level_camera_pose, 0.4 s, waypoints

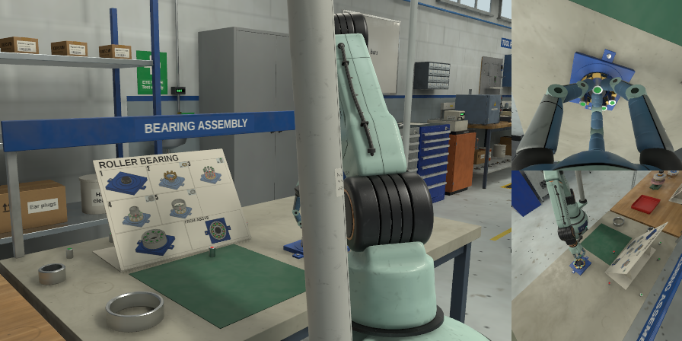R 156 363 1220, -1 100 -1, -51 0 86, 13, tips 0 -13 147, 13 8 147, -12 8 146. Base. Camera 1327, 0 17 99, 100 -1 0
R539591555499600499449500586013t500500500i500500500m500500500 B500500500

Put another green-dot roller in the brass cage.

R541594556500600500446500584000t499507496i489493494m509496495
